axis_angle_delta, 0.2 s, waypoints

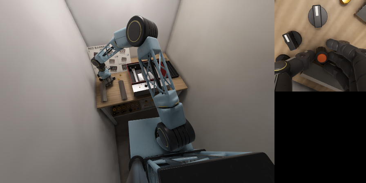R 657 431 28, 0 0 -100, -80 -59 0, 26, tips 0 -23 175, 30 20 177, 0 26 178, -30 20 177. Base. Camera 9 195 794, 53 -7 -84, -13 -99 0

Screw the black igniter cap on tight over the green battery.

position: 0.0 0.0 0.9; gripper: 1.0; thumb: 0.0 1.0 -0.4; index: 0.0 -0.3 -0.1; middle: 0.0 -1.1 -0.2; ring: 0.0 -0.3 -0.1
base: 0.0 0.0 0.0
